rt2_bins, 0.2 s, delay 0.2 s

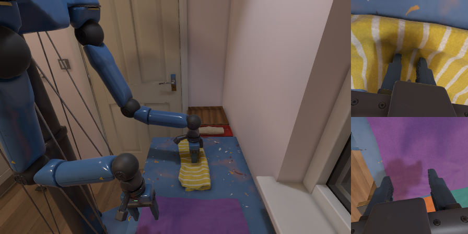R 345 -236 916, 14 0 -99, 99 0 14, 60. L 517 137 834, 1 0 -100, 7 -100 0, 27. Base. Camera 494 -612 1504, -7 87 -48, 100 6 -5

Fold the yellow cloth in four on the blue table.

0 128 128 128 128 128 128 91 128 130 128 128 128 128 151 128 128 128
